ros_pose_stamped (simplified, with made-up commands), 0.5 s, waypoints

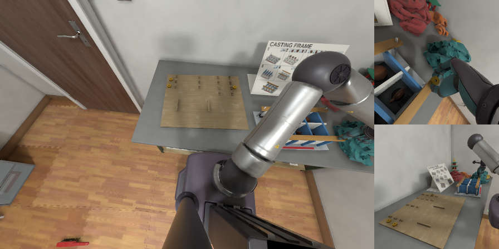R 316 -543 118, 0 2 -100, 41 -91 -2, 20, tips 15 30 124, 24 64 126, 6 65 125, -10 41 56, -22 42 51. Base. Camera 4 160 671, 44 6 -90, 14 -99 0
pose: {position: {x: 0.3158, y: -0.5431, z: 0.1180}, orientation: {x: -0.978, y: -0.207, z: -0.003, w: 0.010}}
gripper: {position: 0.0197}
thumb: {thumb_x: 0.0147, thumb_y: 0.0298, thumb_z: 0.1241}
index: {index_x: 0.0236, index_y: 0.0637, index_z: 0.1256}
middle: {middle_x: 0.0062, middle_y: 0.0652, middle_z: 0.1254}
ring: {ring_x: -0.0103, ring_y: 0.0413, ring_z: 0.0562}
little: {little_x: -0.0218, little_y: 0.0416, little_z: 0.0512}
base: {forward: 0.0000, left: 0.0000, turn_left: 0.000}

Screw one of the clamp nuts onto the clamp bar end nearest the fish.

pose: {position: {x: 0.3154, y: -0.5429, z: 0.1180}, orientation: {x: -0.947, y: 0.322, z: 0.000, w: 0.001}}
gripper: {position: 0.0050}
thumb: {thumb_x: 0.0163, thumb_y: 0.0403, thumb_z: 0.1211}
index: {index_x: 0.0226, index_y: 0.0579, index_z: 0.1239}
middle: {middle_x: 0.0064, middle_y: 0.0578, middle_z: 0.1231}
ring: {ring_x: -0.0103, ring_y: 0.0423, ring_z: 0.0558}
little: {little_x: -0.0213, little_y: 0.0416, little_z: 0.0510}
base: {forward: -0.0001, left: 0.0000, turn_left: 0.000}
